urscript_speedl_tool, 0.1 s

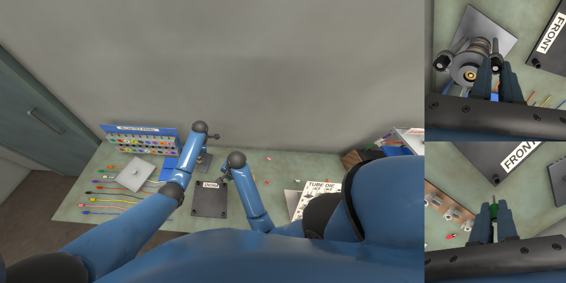R 89 726 295, -4 100 9, -81 -8 59, 13. L -58 728 448, 0 100 0, 7 0 -100, 16. Base. Camera 901, 0 81 59, 100 0 0

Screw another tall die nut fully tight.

speedl(in_tool([0.000, 0.000, 0.000, 0.00, 0.00, 0.00]), a=5) # right
rq_move(255) # right
speedl(in_tool([0.000, 0.000, 0.000, 0.00, 0.00, 2.15]), a=5) # left
rq_move(238) # left
set_base([0.000, 0.000, 0.00])
